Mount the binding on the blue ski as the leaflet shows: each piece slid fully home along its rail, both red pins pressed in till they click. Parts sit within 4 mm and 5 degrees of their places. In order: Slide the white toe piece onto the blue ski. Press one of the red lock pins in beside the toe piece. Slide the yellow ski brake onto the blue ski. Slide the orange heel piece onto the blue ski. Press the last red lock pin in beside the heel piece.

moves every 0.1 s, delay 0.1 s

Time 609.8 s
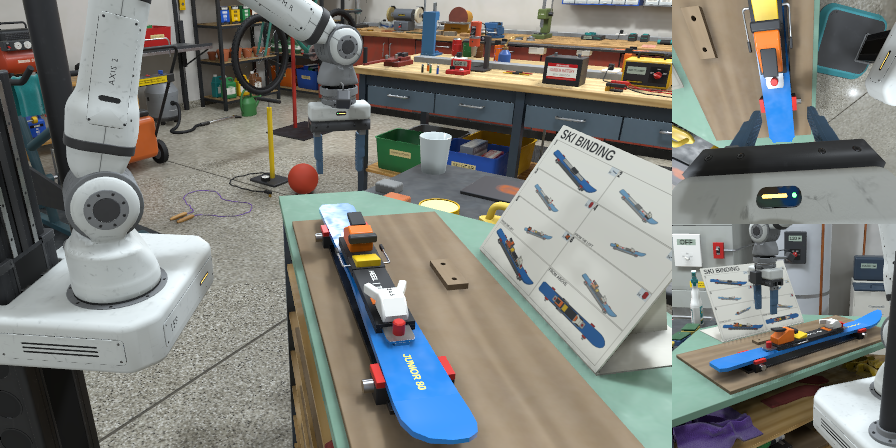C524 R503585512500600500402500482066e429483475

hold
hold
hold
hold
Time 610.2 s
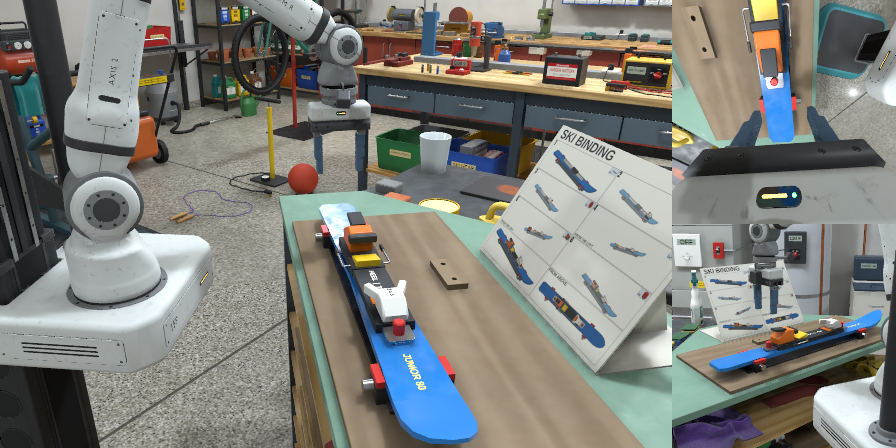C524 R503585511500600500402500482066e429483475

hold
hold
hold
hold
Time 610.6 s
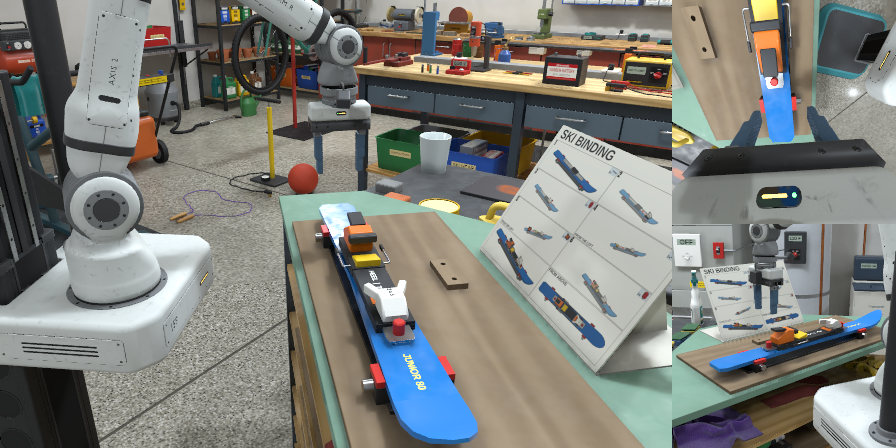C524 R503585511500600500402500482066e429483475

done
